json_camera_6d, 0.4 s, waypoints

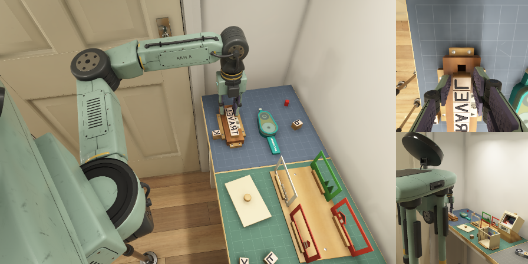R 107 -80 786, 6 60 80, 99 -12 2, 34. Camera 635, -6 -59 -80
{"arm": {"position": [0.107, -0.080, 0.786], "rotation": [-0.112, -0.793, 0.599, 0.992, -0.125, 0.019], "gripper": 0.034}}

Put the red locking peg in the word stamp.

{"arm": {"position": [0.110, -0.093, 0.770], "rotation": [-0.108, -0.801, 0.588, 0.992, -0.125, 0.012], "gripper": 0.030}}
